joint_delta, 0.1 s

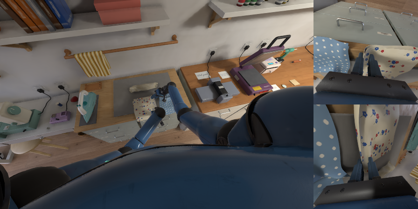R joints 4 27 50 43 -73 -18, 611 -104 888, 16 65 -75, -11 76 64, 18. L joints -48 11 79 -20 -75 50, 455 -94 881, 42 2 -91, 2 100 3, 18. Torso joints 807. Base. Camera 93 -15 1715, 47 -11 -88, -23 -97 0

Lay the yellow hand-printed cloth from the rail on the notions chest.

R500501498500502499501 L500500500500500500500
